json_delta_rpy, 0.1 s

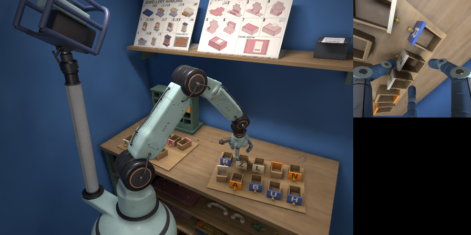R 530 -198 114, 31 5 -95, 93 16 32, 71, tips 0 -43 147, 38 23 147, -38 21 146. Base. Camera -458 -532 871, 71 52 -47, 56 -82 -6

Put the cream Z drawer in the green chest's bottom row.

{"arm": {"position": {"x": -1.0, "y": -4.2, "z": -5.9}}}
